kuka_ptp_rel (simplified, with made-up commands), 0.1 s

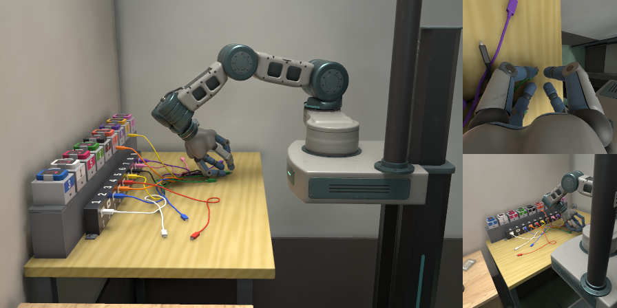R joints 88 -105 70 66 73 81 169, 355 -193 32, -61 -33 -72, -66 72 23, 28, tips 0 -23 157, 23 0 157, 0 24 158, -24 0 157. Torso joints 594. Base. Camera 267 1257 479, 5 -96 -27, -100 -5 0

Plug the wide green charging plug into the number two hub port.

PTP_REL {A1 -0.02, A2 0.11, A3 0.36, A4 -0.30, A5 -0.15, A6 -0.07, A7 0.08}
